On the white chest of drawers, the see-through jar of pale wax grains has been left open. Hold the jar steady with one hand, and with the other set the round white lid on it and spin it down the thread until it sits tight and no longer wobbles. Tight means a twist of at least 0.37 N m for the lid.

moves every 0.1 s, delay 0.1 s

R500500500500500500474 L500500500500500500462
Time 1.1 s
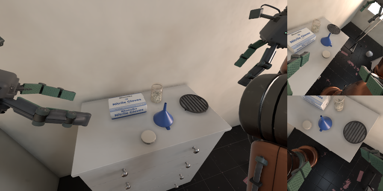C539 R588552351477596513544498590138e553528280 L463551307568562538562479424138e375581254

R498502501501500501500 L502501501498498499500
R496507504501501502500 L506503504496496498500
R490515511503501505500 L515508509490491494500
R484526519505502507500 L524514516483485491500
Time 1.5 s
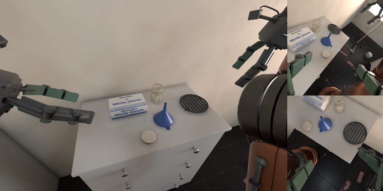C538 R587554352475596514544498590119e552528280 L464552308568562539564474428119e375581255

R477536527507503510500 L534520523476479487500
R471543533509504513500 L540525527471474484500
R468547536510504515500 L543529529468471482500
R466549537510504515500 L544532529467469481500
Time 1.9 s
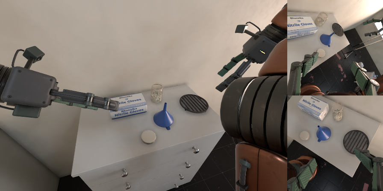C539 R578568362463590524548497588112e545530281 L476560317568563538573444460100e379581260

R465549538510504515500 L543533528467469484500
R463549538510504516500e477518519 L539534526467470489500
R463547538510504516500e477521522 L535533524468472495500
R462547538509504516500e474528529 L531531521469473500500
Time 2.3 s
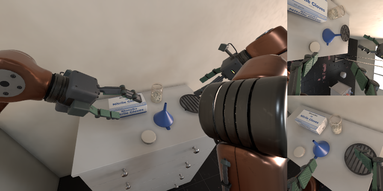C539 R566584375449578535552496585112e538535287 L490571326564567536569428511100e387578267

R461546539509504516500e476529528 L528531518470473504500
R460545538509504516500e477531528 L525531516471474507500
R460543536509504516500e476535529 L522531515473473509500
R461539534509503515500e480533526 L520532514475473511500
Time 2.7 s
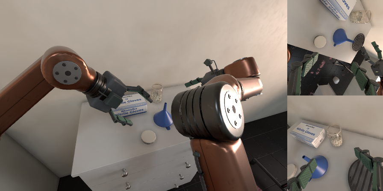C539 R552599388437564545556498582112e530545296 L499582332550582527562444554100e401570274

R465533530507503513500 L518532511477473512500
R470526524506502511500 L516532509479473513500
R477518518504502508500 L514533508480473515500
R483512512e490515508 L511533507482472516500
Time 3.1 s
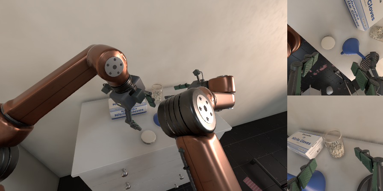C539 R541610397431552550559500581112e526553302 L504593336530594516547471583100e419565280

R490506507e490512505 L509533506484473516500
R495503503 L507530504487475516500
L504528502489478515500
L503523501492482513500
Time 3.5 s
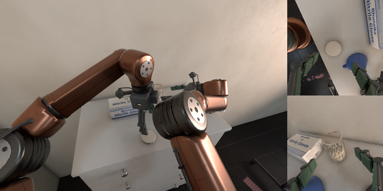C539 R539611399430550551559500581112e524556303 L507604338509600504523494597100e436564284

L501520500495487510500
L500516500
L500511500
L500506500
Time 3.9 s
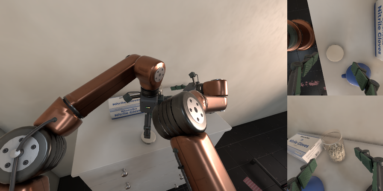C539 R539611399430550551559500581112e524556303 L507610338500600500512500599100e441566285

hold
hold
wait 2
L500501499
L500507499
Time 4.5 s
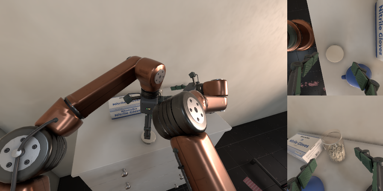C539 R539611399430550551559500581112e524556303 L507611338500600500512500599100e441566285

R499500500 L500516499499500500500
R494504504 L500528499
R487510510 L500537499
R477517517e484525510 L500539499
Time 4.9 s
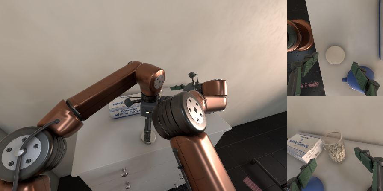C539 R537612401430550551559500581112e523557304 L507618338500600500512500599100e439569287

R469522523e474541514 L500534500
R467523523e471545513 L499526500
R470521521 L499517500
R478515515 L500509499
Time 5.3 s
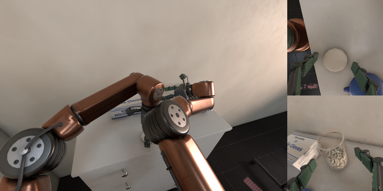C539 R528620408430551551559500581112e515570308 L507628338500600499512501599100e437573288

R485510510e497505501
Re501499500
hold
hold
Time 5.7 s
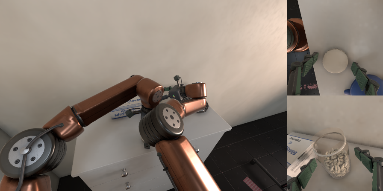C539 R524622410430550551559500581112e514571308 L508629338500600500512501599100e437574289

hold
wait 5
R500499499500500500460 L500500500500500500460
R500499499500500500460 L500500500500500500460
R500499499500500500460 L500500500500500500460
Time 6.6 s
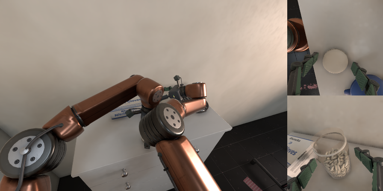C539 R524622410430550551559500581109e514571308 L508629338500600500512500599098e437574289

R500499500500500500460 L500499499500500500460
R500499500500500500460 L500499499501500500460
R500500500500500500460 L500499499501500500460
R500500499500500500460 L500499500500500500460
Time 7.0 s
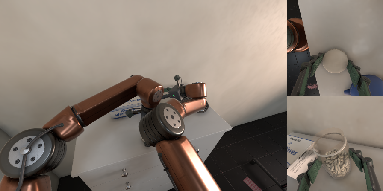C539 R524622410430550551559500581075e515571308 L508629338500600500512500599071e436573289

R500500499500500500490 L500500500500500500490
R500500499500500500490 L500500500500500500490
R500500499500500500490 L500500499500500500490
R500497499 L499498500
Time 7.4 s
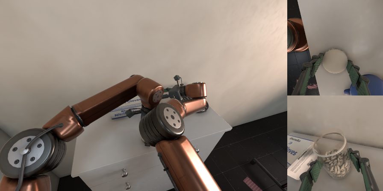C539 R524622410430550551559500581075e515571308 L508629338500600500512500599071e437573289

R500491499e497500498 L497494501
R499480496e493503497 L493487503
R496466490e490495490 L488479503
R492457478501497499500 L482474503
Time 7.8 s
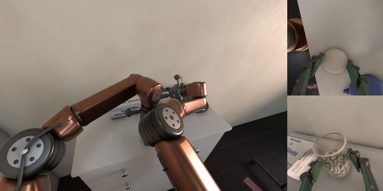C539 R524619410430550551559500580074e513571307 L506627338500600500512500599071e436572288

R487453465501493499500 L478472501
R484457453500490499500 L476472499
R480464445499487500500e491470469 L474473497
R478473439499486500500e490471466 L473475496
